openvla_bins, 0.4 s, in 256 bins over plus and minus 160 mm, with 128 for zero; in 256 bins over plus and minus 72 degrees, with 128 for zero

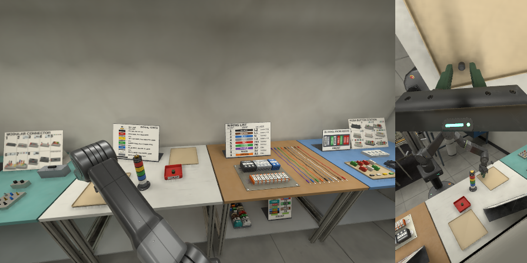R -538 384 813, 1 90 43, 8 -43 90, 34. Camera 1528, 0 -90 -44

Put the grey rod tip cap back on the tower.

128 134 131 128 127 128 78
